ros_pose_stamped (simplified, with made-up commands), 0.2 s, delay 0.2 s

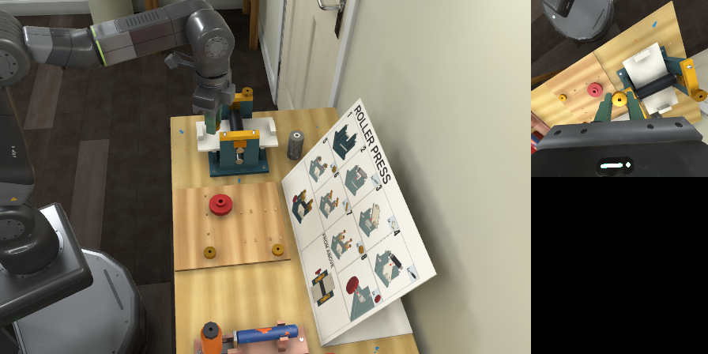R 534 -141 182, -1 0 -100, 74 67 -1, 25. Base. Camera 198 -833 937, 37 52 -77, 85 -52 5
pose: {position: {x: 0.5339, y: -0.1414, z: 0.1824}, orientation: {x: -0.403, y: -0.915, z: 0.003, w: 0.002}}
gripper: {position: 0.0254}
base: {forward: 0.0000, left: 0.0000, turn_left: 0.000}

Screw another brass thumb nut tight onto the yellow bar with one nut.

pose: {position: {x: 0.5856, y: -0.0631, z: 0.1859}, orientation: {x: -0.147, y: -0.989, z: -0.002, w: 0.001}}
gripper: {position: 0.0000}
